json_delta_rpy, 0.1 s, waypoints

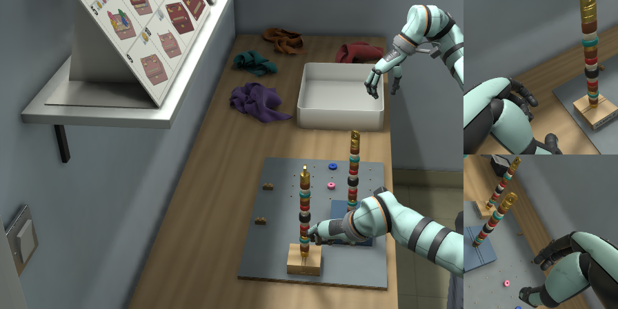R 433 -157 332, 0 0 -100, 92 40 0, 36, tips 13 15 105, 18 64 105, 4 64 105. L 544 293 196, -1 -42 -91, -100 2 0, 29, tips 13 -11 91, 13 -68 91, 5 -37 62. Base. Camera 516 1463 1176, 17 -83 -54, -98 -17 -5

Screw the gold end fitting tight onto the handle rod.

{"done": true}
